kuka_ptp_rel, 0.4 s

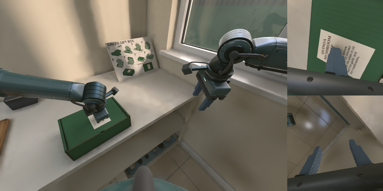R joints 111 54 -98 118 -85 87 -28, 430 -212 199, 21 0 -98, 98 2 21, 60. L joints 106 40 -116 120 -115 85 31, 457 209 93, 40 31 -86, -68 -53 -51, 0. Torso joints 338. Base. Head 0 39. Camera 113 -1 478, 78 0 -63, 0 -100 0

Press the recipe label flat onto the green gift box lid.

R: PTP_REL {A1 0.05, A2 0.29, A3 0.01, A4 0.43, A5 -0.08, A6 -0.04, A7 0.15}
L: PTP_REL {A1 2.53, A2 1.81, A3 -0.29, A4 -3.32, A5 1.97, A6 -1.67, A7 -5.61}
L: GRIP(0.2)
SET_torso({t1 0.9})
